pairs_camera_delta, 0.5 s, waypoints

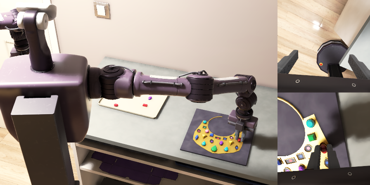R 432 192 1797, 3 78 63, 86 30 -42, 14. L -505 -97 1933, 3 78 63, 100 -3 -2, 110. Base. Camera 1320, -3 -78 -63

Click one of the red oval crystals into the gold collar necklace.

R: position x=-1 y=+8 z=+7 grip=-14 | L: position x=-1 y=+0 z=+0 rotation rx=+0.1 ry=+0.0 rz=+0.0 | base forward=+0 left=+0 turn_left=+0.0
